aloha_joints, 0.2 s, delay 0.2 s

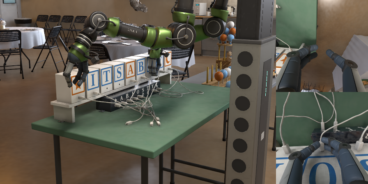R joints -12 4 85 -40 -93 -80, 487 -208 914, 4 0 -100, -3 100 0, 5, tips 0 -13 144, 12 6 146, -12 12 146. L joints 51 1 105 -16 -67 -134, 379 590 1023, 26 0 -96, 0 100 -1, 21, tips 0 19 146, 12 -19 146, -12 -19 146. Torso joints 813. Base. Camera -579 1659 1328, 52 -82 -24, -85 -53 -1
[0.892, 0.016, 1.835, -0.271, -1.167, -2.345, 0.17, 0.000, 0.019, 0.146, 0.012, -0.019, 0.146, -0.012, -0.019, 0.146, -0.206, 0.066, 1.480, -0.696, -1.631, -1.393, 0.04, 0.000, -0.013, 0.144, 0.012, 0.006, 0.146, -0.012, 0.012, 0.146, 0.813, 0.000, 0.000, 0.000]

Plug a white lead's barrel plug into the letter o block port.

[0.888, 0.018, 1.832, -0.275, -1.167, -2.342, 0.17, 0.000, 0.020, 0.146, 0.012, -0.019, 0.147, -0.012, -0.019, 0.147, -0.197, 0.109, 1.432, -0.698, -1.614, -1.390, 0.00, 0.000, -0.001, 0.139, 0.012, -0.004, 0.141, -0.012, 0.002, 0.142, 0.813, 0.000, 0.000, 0.000]
